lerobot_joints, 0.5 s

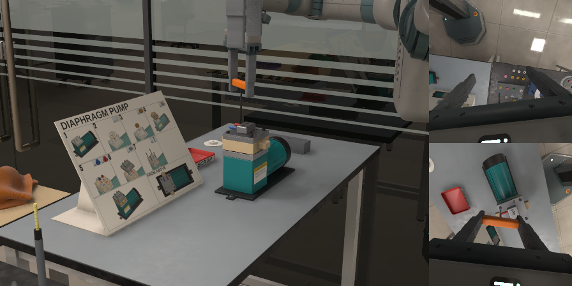R joints 86 55 -82 117 -90 96 -160, 532 -288 282, 0 0 -100, -68 74 0, 79. L joints 8 121 13 117 128 -94 29, 377 460 533, 0 0 -100, 0 100 0, 128. Torso joints 805. Base. Camera 205 1347 640, 23 -93 -30, -97 -24 0
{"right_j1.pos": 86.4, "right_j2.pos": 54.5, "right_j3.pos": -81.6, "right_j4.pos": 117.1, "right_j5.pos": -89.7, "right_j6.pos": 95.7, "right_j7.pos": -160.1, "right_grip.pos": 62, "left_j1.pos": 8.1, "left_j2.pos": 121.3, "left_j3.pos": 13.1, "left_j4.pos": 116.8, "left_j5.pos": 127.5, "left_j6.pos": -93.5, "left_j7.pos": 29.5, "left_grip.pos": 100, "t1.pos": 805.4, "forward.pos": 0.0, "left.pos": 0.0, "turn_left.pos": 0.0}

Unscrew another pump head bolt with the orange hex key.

{"right_j1.pos": 88.2, "right_j2.pos": 54.4, "right_j3.pos": -82.7, "right_j4.pos": 116.8, "right_j5.pos": -88.4, "right_j6.pos": 95.7, "right_j7.pos": -119.6, "right_grip.pos": 54, "left_j1.pos": 8.1, "left_j2.pos": 121.4, "left_j3.pos": 13.2, "left_j4.pos": 116.6, "left_j5.pos": 127.7, "left_j6.pos": -93.7, "left_j7.pos": 29.4, "left_grip.pos": 100, "t1.pos": 803.8, "forward.pos": -0.1, "left.pos": 0.1, "turn_left.pos": 0.0}
